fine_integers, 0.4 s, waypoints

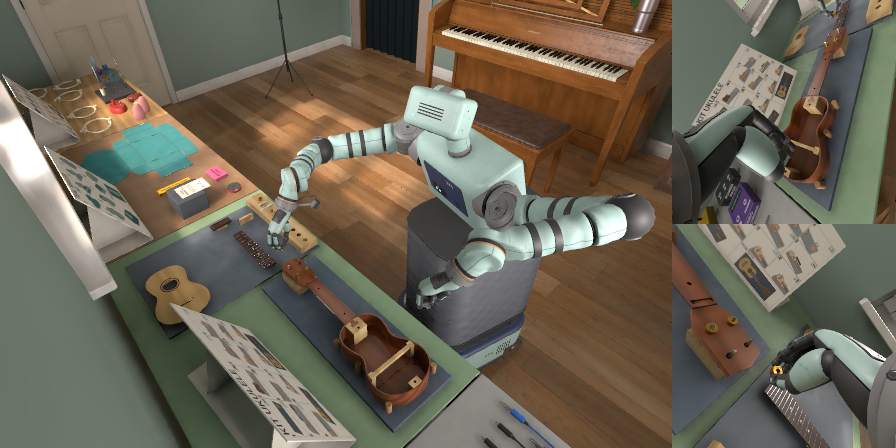R 674 -96 115, 0 0 -100, 92 39 0, 7, tips 12 30 104, 21 50 105, 5 49 104. L 472 355 202, -1 0 -100, -94 34 1, 0, tips 18 -37 68, 15 -41 105, 5 -37 62. Base. Camera 885 831 1003, -29 -69 -66, -90 44 -7
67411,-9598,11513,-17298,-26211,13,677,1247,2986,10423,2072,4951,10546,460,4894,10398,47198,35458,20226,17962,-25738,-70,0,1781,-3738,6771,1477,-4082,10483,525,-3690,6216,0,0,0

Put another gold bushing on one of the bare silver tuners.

68042,-3733,11470,-19300,-24815,-67,0,1479,3747,10193,1933,4362,10355,457,4696,10323,47167,35443,20241,17956,-25739,-52,0,1860,-3707,6800,1429,-4092,10513,524,-3691,6207,0,14,7
